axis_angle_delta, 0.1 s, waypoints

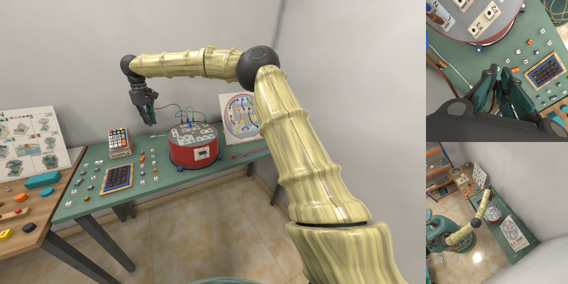R 828 71 195, -3 -3 -100, -60 80 -1, 10. Base. Head -18 34. Camera 134 -28 495, 79 -26 -56, -31 -95 0

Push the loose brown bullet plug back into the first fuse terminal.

position: -2.6 -4.2 -0.4; rotation: 0.11 0.25 0.96 2.0; gripper: 0.8
base: 0.0 0.0 0.0
head: 0.4 0.2
